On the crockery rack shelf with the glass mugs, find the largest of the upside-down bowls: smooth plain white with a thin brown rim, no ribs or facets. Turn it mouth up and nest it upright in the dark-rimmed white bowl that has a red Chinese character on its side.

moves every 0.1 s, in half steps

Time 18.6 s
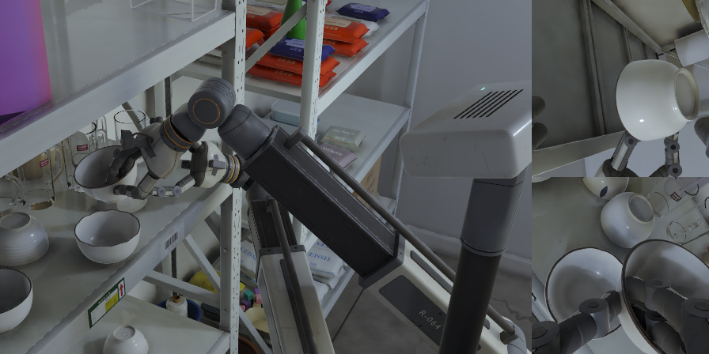C531 R444663509433574511461453579000t500495644i512509647m488508646e504633498 L455666543422459454494580440115t500567646i512435647m488435647e509697548

R511492463462498507500 L517504507
R510492467462498507500 L515504507
R509494471464498508500 L513504506
R508498475464498506500 L513504506
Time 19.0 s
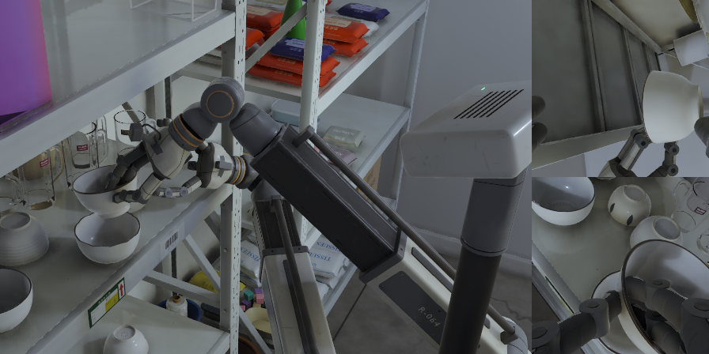C531 R445663502429570490462474589000t500495644i512509647m488508646e508635503 L458667545421459454494580440115t500567646i512435647m488435647e511698549

R508500479469498505500 L513502504
R504502489481498503500 L511502504
R503506496 L509500504
hold
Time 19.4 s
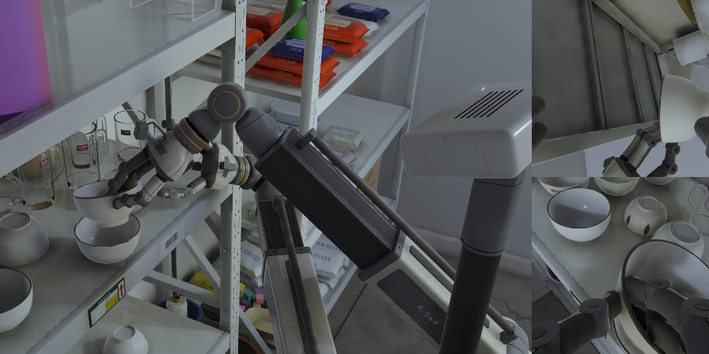C531 R446663499428566479461487591000t500495644i512509647m488508646e509638506 L460668546422459454494580440115t500567646i512435647m488435647e513699551

R502500498 L504498499
Rt500524485
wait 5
Ri500472483
hold
hold
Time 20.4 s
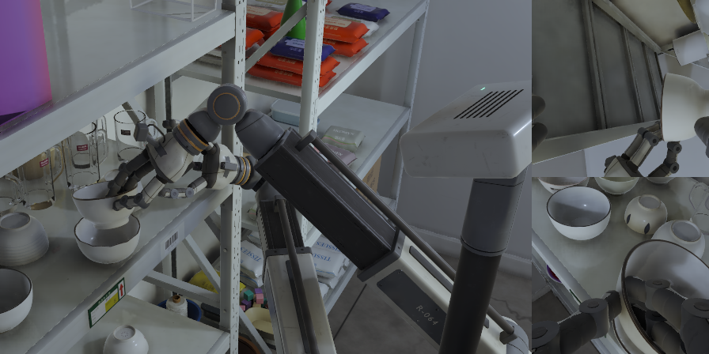C531 R446664499428566479461487591000t500495644i512509647m488508646e509638506 L460668546422459454494580440115t500567646i512435647m488435647e513699551

R502514498505498505500
R502532498509498506500
R504544499509496506500
R504548501509496506500
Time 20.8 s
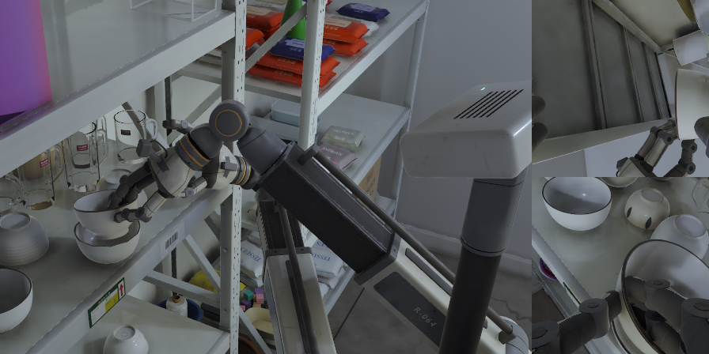C531 R446671499426565481460481590000t500495644i512509647m488508646e510644505 L460668546422459454494580440115t500567646i512435647m488435647e513699551

R502548500
R502540498
R502530498
R502522500
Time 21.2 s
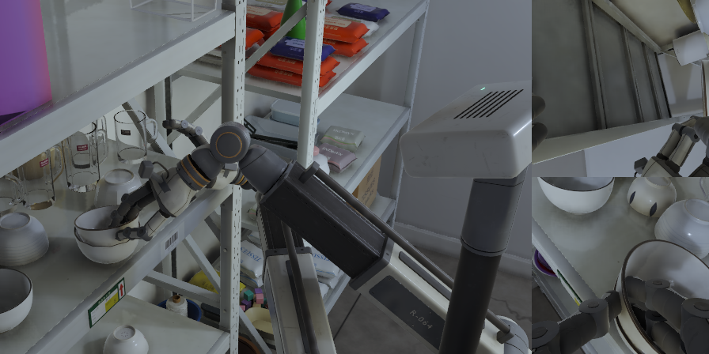C531 R446679499426564481460479589000t500495644i512509647m488508646e511653505 L460668546422459454494580440115t500567646i512435647m488435647e513699551

R502512500
R502506498
hold
Rt500523486i500471482
R502498498
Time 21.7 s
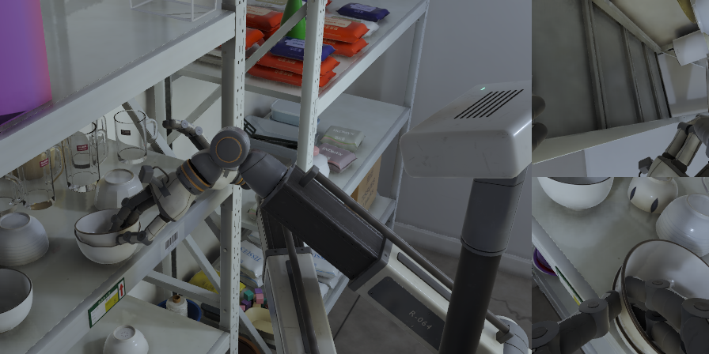C531 R446682499426564481460479589000t500495644i512508647m488508646e512655505 L460668546422459454494580440115t500567646i512435647m488435647e513699551

hold
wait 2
R502496498t500512494i500485492m500488495
R502494498t500501500i500499500m500499500
Rt500499500i500501500m500501500
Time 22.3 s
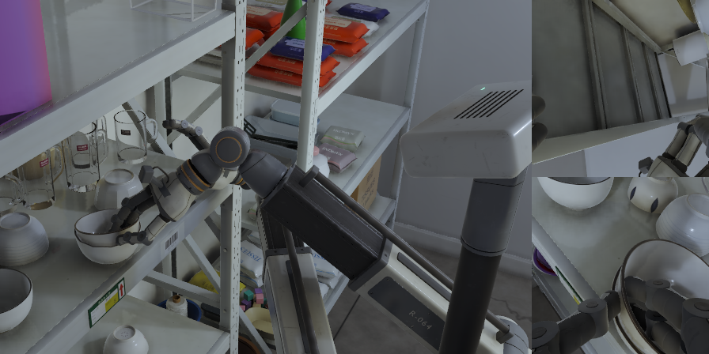C531 R446682499426564481460479589000t500494644i512509647m488509647e512655505 L460668546422459454494580440115t500567646i512435647m488435647e513699551

R502494498t500498500i500502500m500503500
R502492498t500497499i500503499m500503499
R502490498t500491500i500507499m500508499
R500488500t500490501
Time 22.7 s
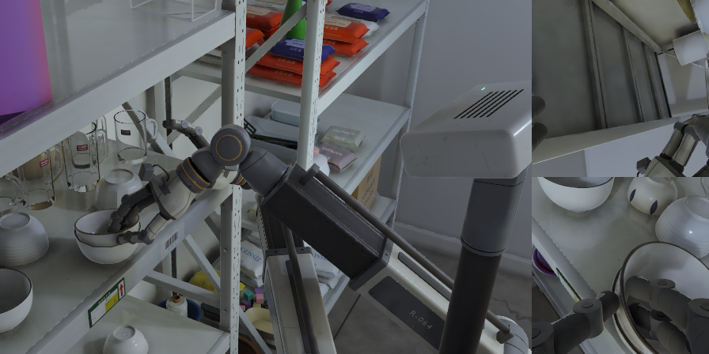C531 R446680499426564481460479589006t500489644i512513647m488513646e512654504 L460668546422459454494580440115t500567646i512435647m488435647e513699551

R499484504m500505500
R497476508
R494472511
R491478515
